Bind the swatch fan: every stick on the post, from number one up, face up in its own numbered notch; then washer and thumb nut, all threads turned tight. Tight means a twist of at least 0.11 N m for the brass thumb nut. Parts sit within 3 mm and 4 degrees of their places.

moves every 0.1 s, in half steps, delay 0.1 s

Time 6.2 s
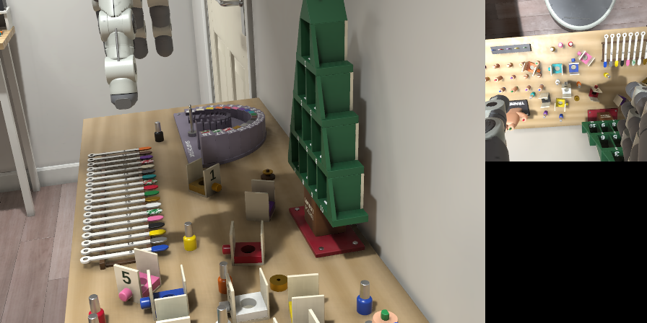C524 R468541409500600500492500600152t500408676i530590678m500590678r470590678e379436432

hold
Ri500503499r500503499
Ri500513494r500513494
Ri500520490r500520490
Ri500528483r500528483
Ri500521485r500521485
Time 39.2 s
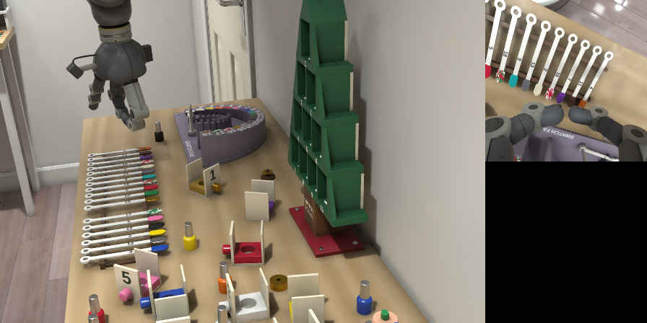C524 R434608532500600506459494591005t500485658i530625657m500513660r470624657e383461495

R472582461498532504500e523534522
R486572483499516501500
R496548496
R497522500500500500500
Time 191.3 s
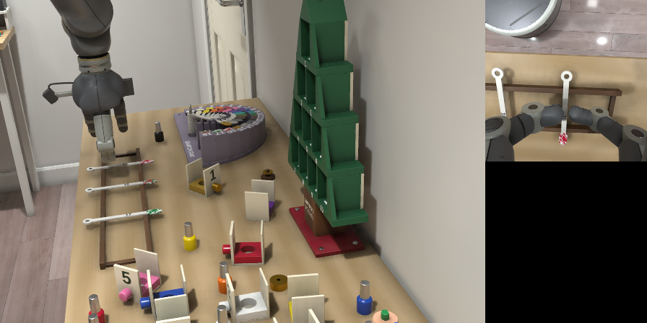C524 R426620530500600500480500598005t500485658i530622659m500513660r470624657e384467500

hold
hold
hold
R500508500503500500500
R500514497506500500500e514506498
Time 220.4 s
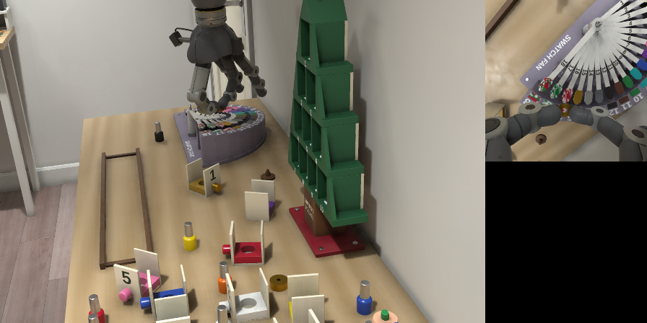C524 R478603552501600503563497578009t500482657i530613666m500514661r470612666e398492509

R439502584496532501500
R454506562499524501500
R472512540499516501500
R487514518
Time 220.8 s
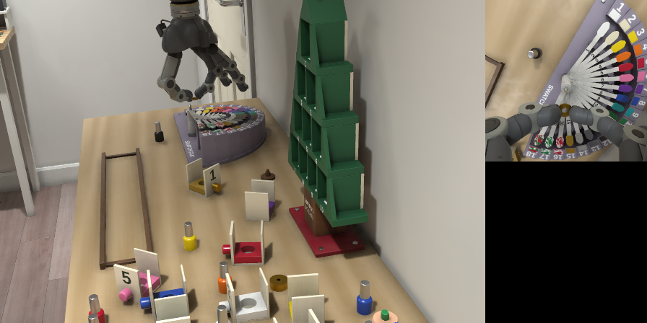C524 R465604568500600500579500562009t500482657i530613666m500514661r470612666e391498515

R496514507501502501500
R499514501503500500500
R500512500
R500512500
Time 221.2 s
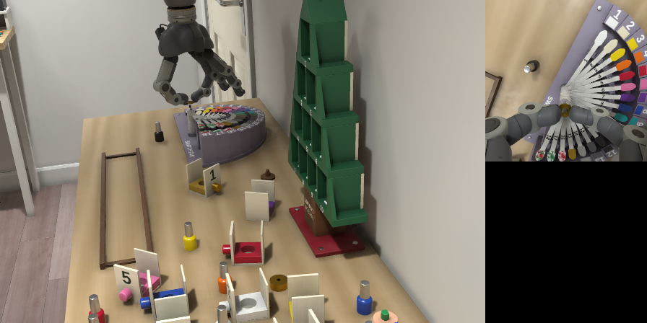C524 R464608570500600500580500560009t500482657i530613666m500514661r470612666e392500516

R501510499
R501508499
R500504500
R500502500
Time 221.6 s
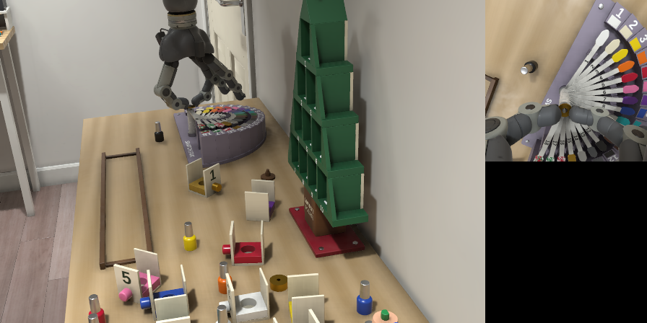C524 R464610570500600500580500560009t500482657i530613666m500514661r470612666e392501516

hold
hold
R500500497
R500502497
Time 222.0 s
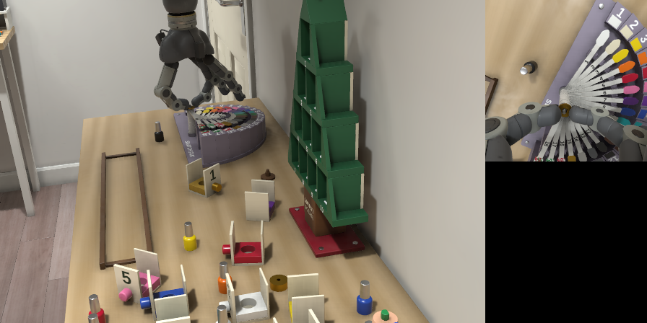C524 R464610570500600500580500560009t500482657i530613666m500514661r470612666e392501516

hold
R500502500
R500504500
hold
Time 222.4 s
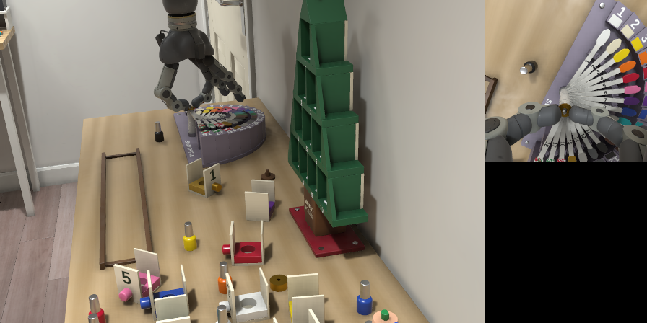C524 R464610570500600500580500560009t500482657i530613666m500514661r470612666e392501516

hold
hold
R500500500500502500500t500501500
Rm500499500
Rt500499500m500501500
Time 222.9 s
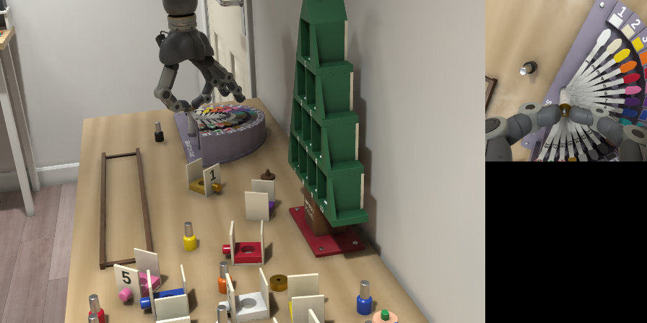C524 R464611570500600500580500560009t500482658i530613666m500514661r470612666e392501516

R499498499t500498500m500503500
R499486499t500496500m500504500e490496504
R500470497500502500500t500493500i500503498m500508500r500503498e489488502
R498464486500504500500t500495500i500507495m500507500r500507495e490470495
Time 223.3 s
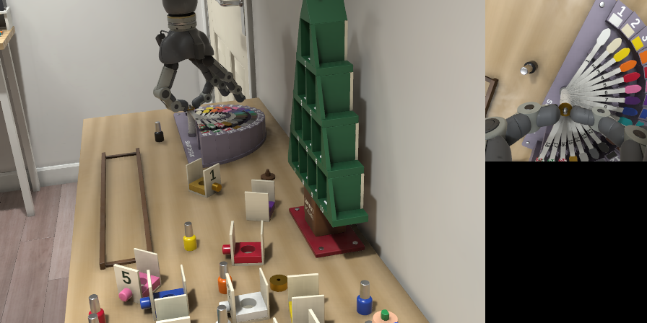C524 R464609570500600500581500559014t500479658i530613666m500517661r470612666e390500516

R497466467500506500500i500508494r500508494
R491480440500512500500i500507494r500507495
R486492415501518499500i500505496r500505496
R478498395501522499500r500504497
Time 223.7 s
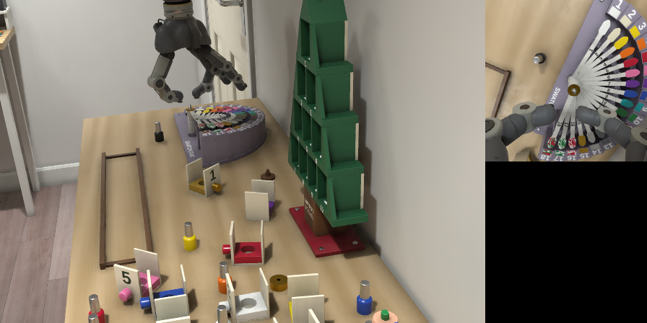C524 R463603560501600501585499553024t500475657i530622659m500523661r470621659e386487513

R476498380500524497500m500500499
R475500376499526499500
R473500375500526500500e480446470
R475500376500526500500
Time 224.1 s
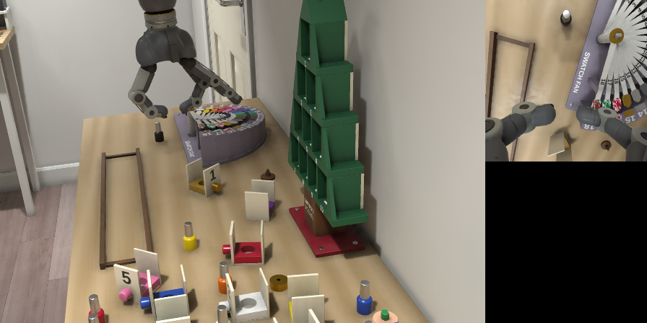C524 R458603534503600502593497536025t500475658i530624657m500523660r470624657e381472506

R477500376499526499500
R483500379499526499500i500500499
R489502379499526499500
R494500380499524499500i500501499
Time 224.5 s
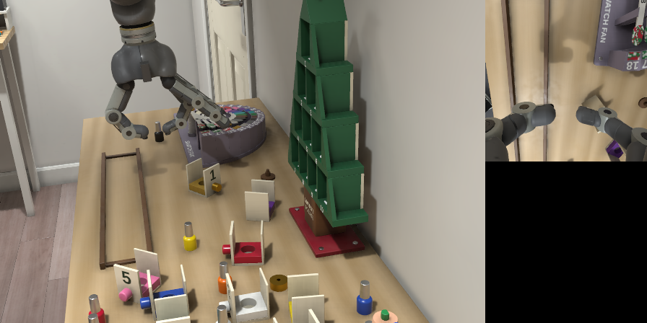C524 R453603506505600502599495516025t500475658i530623659m500523660r470624657e381463497

R500500383499524499500i500503497e520478465
R510500384500526497500i500503497e528486468
R520500386500526497500i500505496
R531500389499526499500
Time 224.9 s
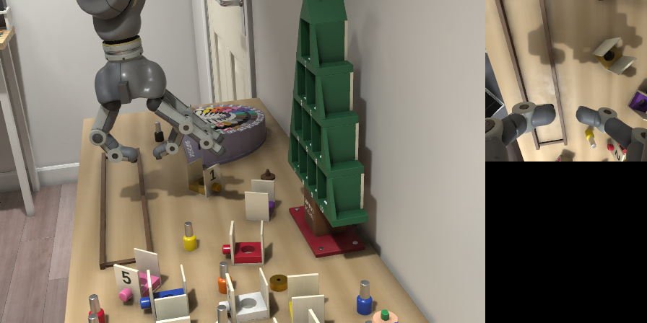C524 R454603480507600502600493497025t500475658i530620661m500523660r470624657e388458489

R542500392499524499500
R557500394499524499500
R571500398500526497500i500502498e563528477
R588500401499526496500
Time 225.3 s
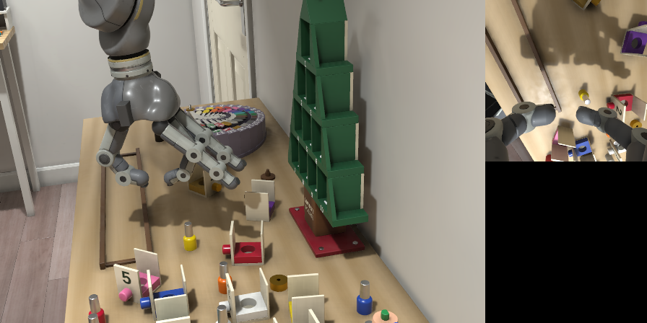C524 R465603456509600500597492478025t500475658i530624658m500523660r470624657e401462482

R604502406499526496500
R619504411499524496500
R625512419497522497500
R608540440499518499500
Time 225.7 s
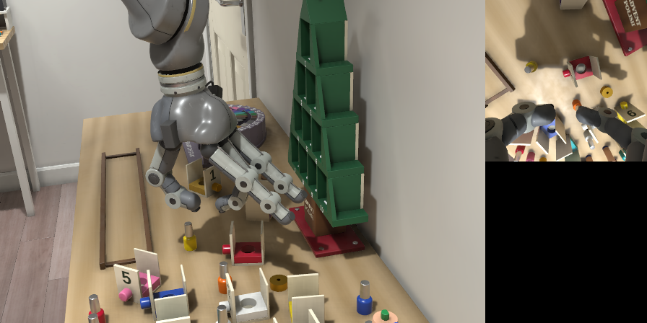C524 R486603437510599498592490461025t500475658i530623659m500523660r470624657e414471477

R582566462500512497500e569588480
R547568480500508494500
R519552494i500503497
R504526502
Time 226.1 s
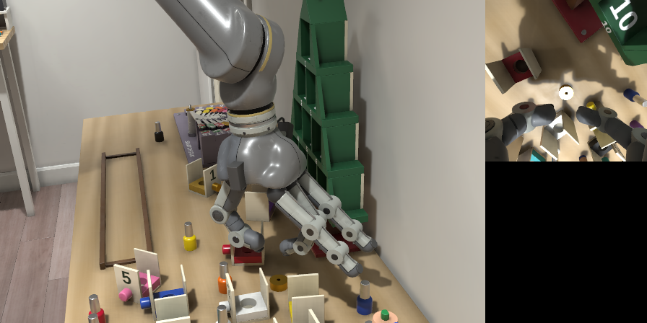C524 R504615427510599496587490451025t500475658i530623659m500523660r470624657e429489472

hold
hold
hold
hold
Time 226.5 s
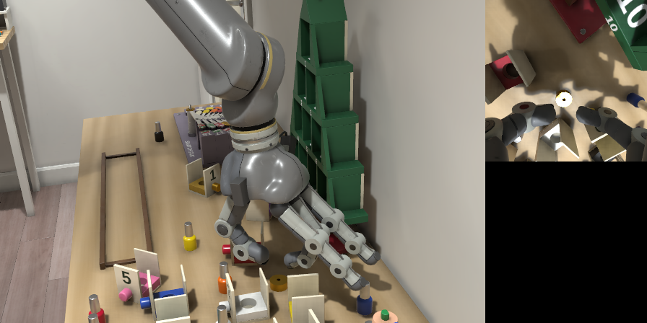C524 R505619427512599496587488451025t500475658i530622659m500523660r470624657e430491472

hold
R501500501
R501500501
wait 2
R500512500
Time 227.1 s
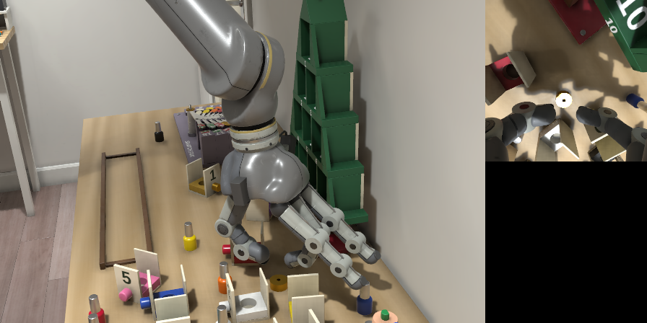C524 R505619428512599496587488451025t500475658i530622659m500523660r470624657e430491472

R500524500
R500528500
R501526499
R501520499
